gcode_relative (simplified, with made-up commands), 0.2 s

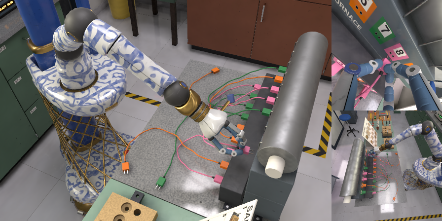R 770 178 968, 76 34 -56, 59 -73 35, 9, tips 0 -18 146, 2 1 139, -11 13 145. Base. Camera 1103 -331 1754, -55 40 -73, 64 77 -6

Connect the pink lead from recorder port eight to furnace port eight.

G91 G1 X1.5 Y1.3 Z-0.1 A3.1 B-0.5 C-2.7 S0.0
